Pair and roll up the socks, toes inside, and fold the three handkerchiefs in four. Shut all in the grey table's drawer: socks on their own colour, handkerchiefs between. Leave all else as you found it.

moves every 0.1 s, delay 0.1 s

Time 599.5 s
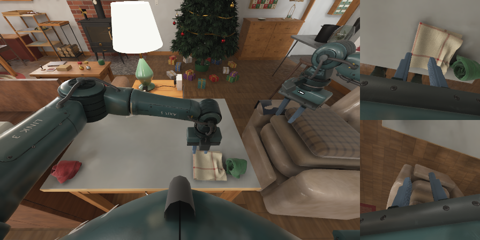C545 R596583336500600500450500587036e627535268 L519614319500600507600500500034e446545310 E500545

R499500500 L476491521504500500500
R497500501499500501500 L476491521504500500500
R494501501498501503500 L476492521504500500500
R493501502498502504500 L476492522504500500500
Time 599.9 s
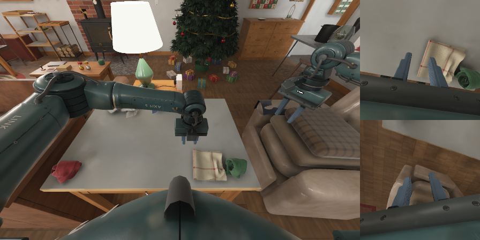C545 R595583336499600499450500587036e627535268 L509610328500599513600500500034e437541310 E500545

R490501502497502505500 L476493522505500501500
R488502502497502506500 L477493522505500501500
R486503503496503508500 L478494522504500500500
R485503503495503509500 L479495522504500500500
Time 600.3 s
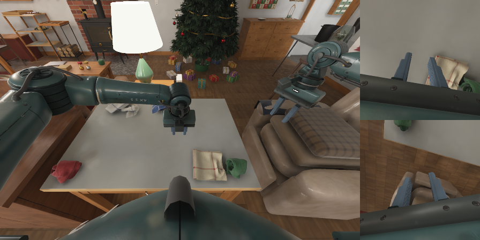C545 R590584337490599495453500588036e626535270 L498607338500598519600500500034e428539309 E500545

R483503504495504510500 L480497521504500500500
R481504504495504510500e494500509 L481499520505500500500
R480504504495504511500 L483500520505500500500
R479503504495505512500 L484501520504500500500
